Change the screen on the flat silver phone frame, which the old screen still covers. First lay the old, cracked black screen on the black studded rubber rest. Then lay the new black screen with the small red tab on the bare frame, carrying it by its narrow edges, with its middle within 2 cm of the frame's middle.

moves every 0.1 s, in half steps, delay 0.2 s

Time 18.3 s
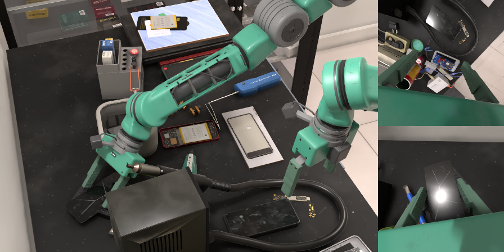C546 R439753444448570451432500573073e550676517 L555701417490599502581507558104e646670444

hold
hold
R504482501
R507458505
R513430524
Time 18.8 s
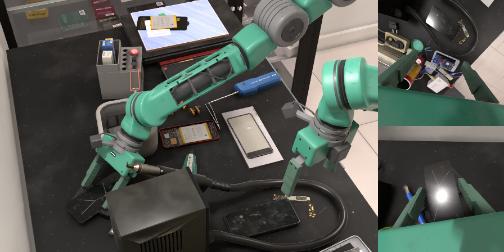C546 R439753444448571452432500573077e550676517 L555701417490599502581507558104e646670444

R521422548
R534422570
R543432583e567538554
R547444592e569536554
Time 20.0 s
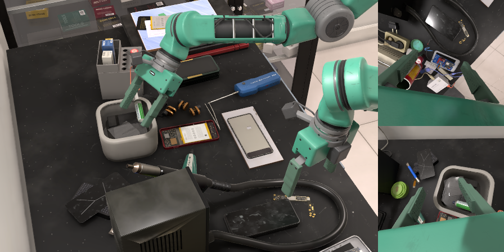C546 R462726488447571453434500575078e584690541 L555702417490599502581507558104e647669444

R551504610500516498500
R551506610500516498500
R553508611502518498500
R553514609502518498500
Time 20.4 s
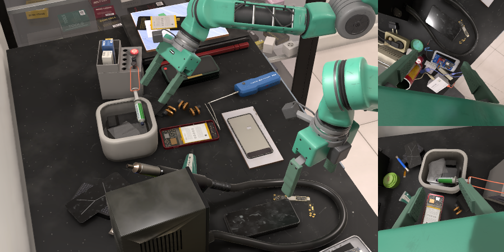C546 R472726509443572460443500582078e600691546 L555701417490599502581507558104e647669444

R551516608502516498500
R551522610500516498500
R551524608500516500500
R551530606500518500500
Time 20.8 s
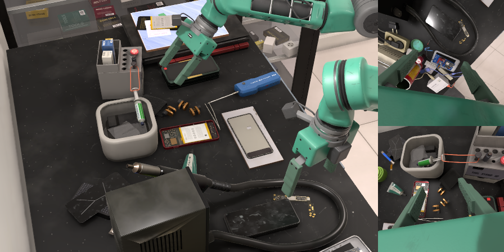C546 R482728530440573467452500588078e613690545 L555701417490599502581507558104e647669444

R552532602502518500500
R547534598500516500500
R542534589500512500500
R532532569500508500500
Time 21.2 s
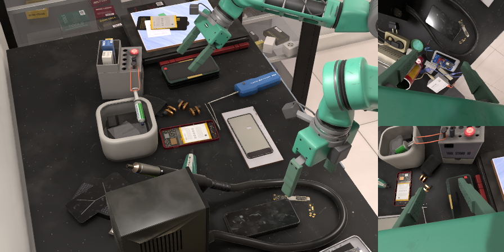C546 R492734551436573474462500593078e622689540 L555702417490599502581507558104e647669444

R525524552502506500500
R514516528
hold
hold
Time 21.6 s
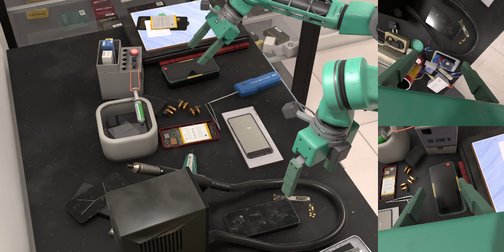C546 R498739564435572477467500595078e624689535 L555701417490599502581507558104e647669444

hold
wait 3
R500498502
hold
hold
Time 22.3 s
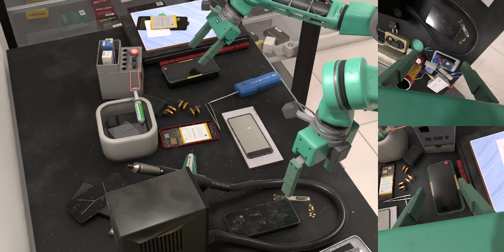C546 R498740564435573478468500595078e624689535 L555701417490599502581507558104e647669444

hold
R482518495
R469536493
R465546491
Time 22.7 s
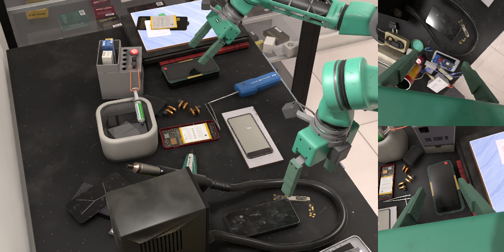C546 R498740565435572478468500595077e623689535 L555701417490599502581507558104e647669444

R475542494
R486534496
R496522499
R500514500
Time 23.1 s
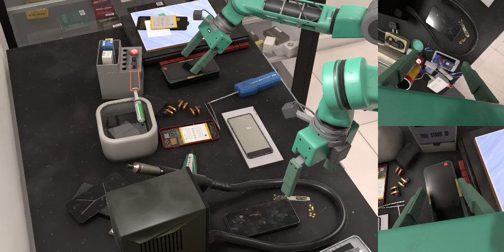C546 R492748563435573478467500595078e619691538 L555701417490599502581507558104e647669444

R500510500
hold
R500502500
R500502500500500500490
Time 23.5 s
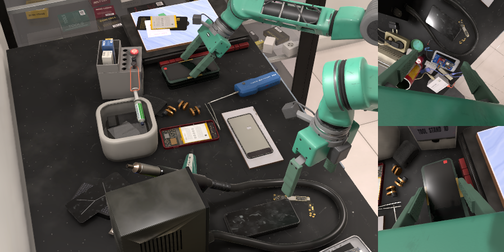C546 R492751563435572478468500595077e619692538 L555701417490599502581507558104e647669444

hold
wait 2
R502502500500500500494
hold
R500498500
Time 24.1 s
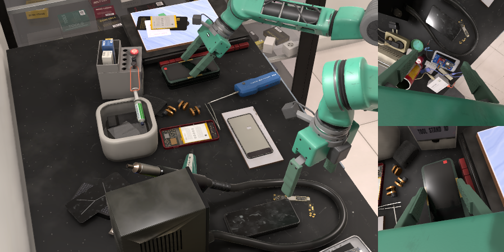C546 R492751563435572478467500595072e619692538 L555702417490599502581507558104e647669444

R500488500
R500474500
R500456502e502498498
R500446500e502498498
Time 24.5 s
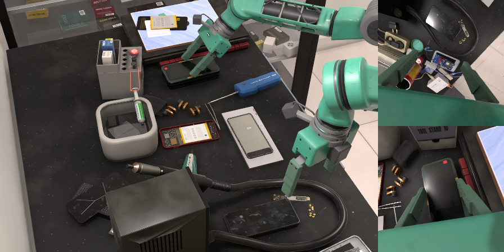C546 R492750563435572478467500595072e619692538 L555702417490599502581507558104e647669444

R498444500
R498450500
R500470500
hold
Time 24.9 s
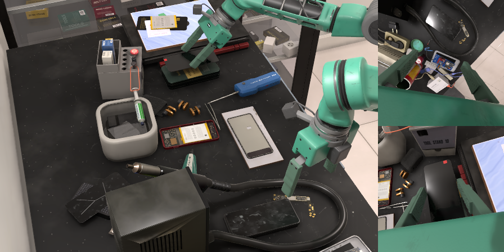C546 R492741563435572478468500595072e620691538 L555701417490599502581507558104e647669444

hold
hold
R506498489500492500500
R514494476500482500500
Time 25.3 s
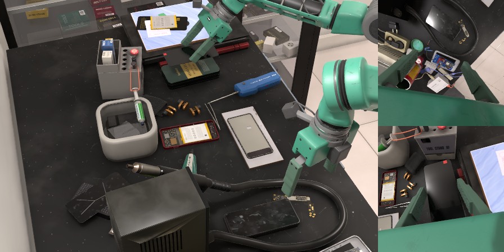C546 R492737563435572478468500595072e620690538 L555701417490599502581507558104e647669444

R524490459500472500500
R529488450500466500500
R533488442500462500500
R535488438500458500500
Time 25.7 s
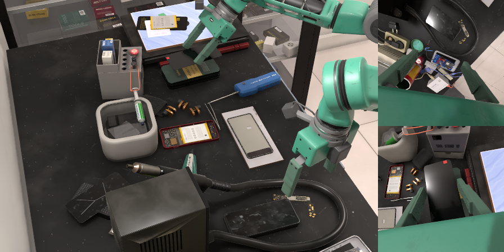C546 R495736558438572470456500590072e620690538 L555701417490599502581507558104e647669444

R537488437500458500500
R539490439500456498500
R541492439498458498500
R539492439498458500500
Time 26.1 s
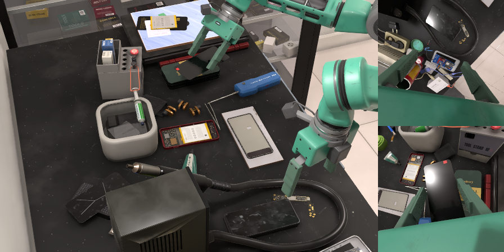C546 R502733546448573455433499574072e622689537 L555701417490599502581507558104e647669444

R541494439498458500500
R541498439500458500500
R541502441500458500500
R541504441500456500500
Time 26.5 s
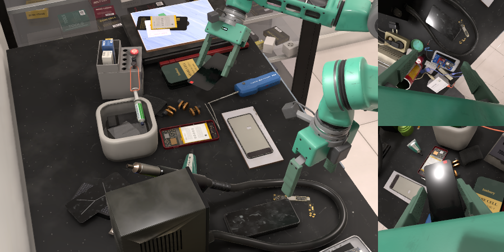C546 R510732534464573442415500553072e622688538 L555702417490599502581507558104e647669444

R541506443498456500500
R541508443498458500500
R542512445500458500500
R542514445500458500500
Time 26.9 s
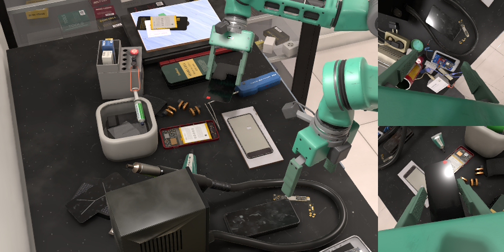C546 R518733523482572434403500526072e621688541 L555701417490599502581507558104e647669444

R542516445500458500500
R540518447500458498500
R539520451500460498500
R537524453500460500500
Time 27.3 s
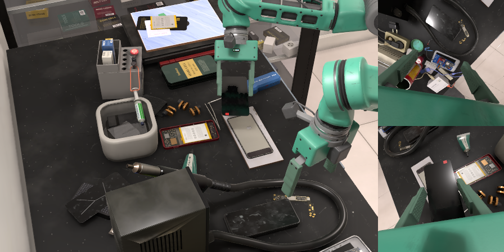C546 R526736512501573431400499498072e620688543 L555701417490599502581507558104e647669444

R535530453498464500500
R533540454498470500500
R524550463500482500500
R516556472500492500500
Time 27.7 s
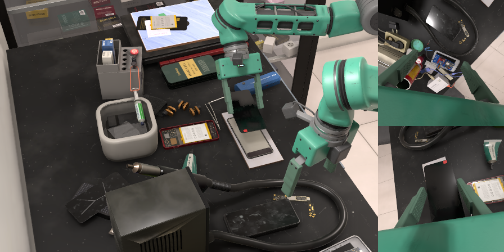C546 R534741503519573434404500473072e617689546 L555701417490599502581507558104e647669444

R509554483500498500500
R504548488
R501534494
R500526498
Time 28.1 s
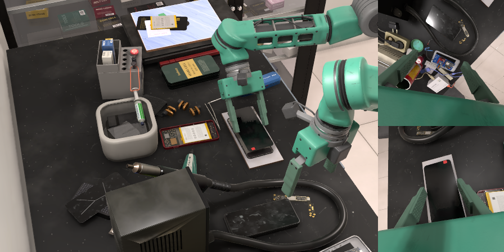C546 R537752498523572435406500467072e615691547 L555702417490599502581507558104e647669444

hold
hold
hold
hold
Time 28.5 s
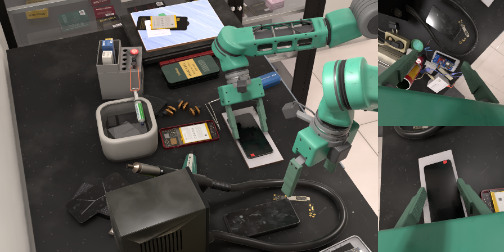C546 R537756497523572435406500467072e615692547 L555701417490599502581507558104e647669444

R500502500500500500506
hold
hold
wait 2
R504502501
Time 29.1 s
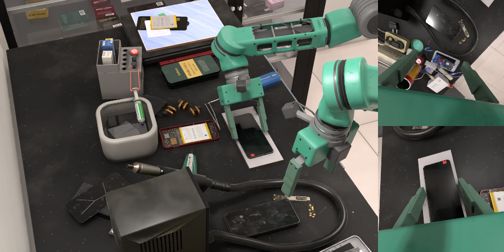C546 R536756497523572435406500467078e615692547 L555701417490599502581507558104e647669444

R504494501
R504480501
R500458502
R495438509
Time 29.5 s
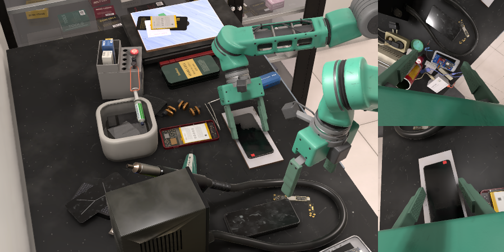C546 R537755497523572435406500467078e615692547 L555702417490599502581507558104e647669444

R489426523
R486424542e493492493 Le500498500
R482426556e485492492
R479434560
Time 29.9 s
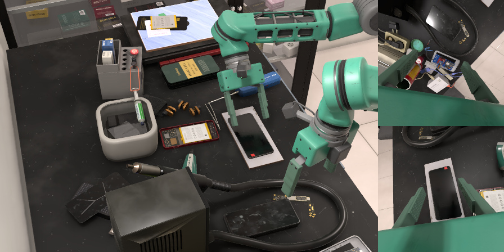C546 R536743500522573435406500467078e616689547 L555701417490599502581507558104e647669444

R480446554
R484458544
R490472529
R494486515
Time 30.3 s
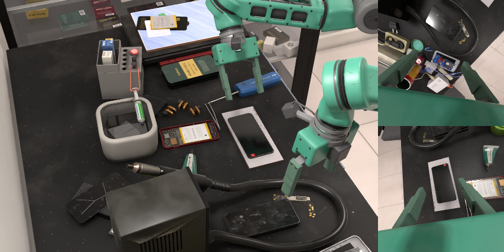C546 R532731511522572435406500467078e613687545 L555701417490599502581507558104e647669444

R499498504
hold
hold
hold
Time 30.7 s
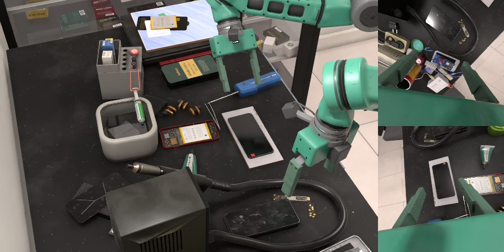C546 R531729514523572435406500467078e611685545 L555701417490599502581507558104e647669444

hold
hold
hold
hold
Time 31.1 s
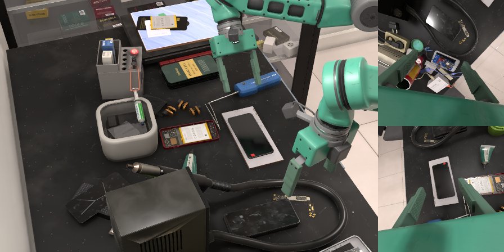C546 R531729514523572435406500467078e611685545 L555701417490599502581507558104e647669444

hold
hold
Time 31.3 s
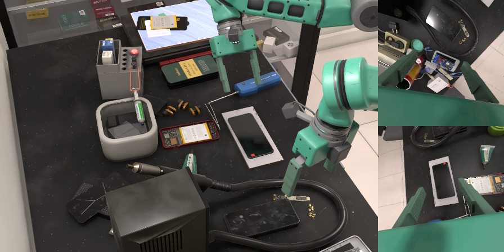C546 R531729514523572435406500467078e611685545 L555701417490599502581507558104e647669444

hold
hold
hold
hold
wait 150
done
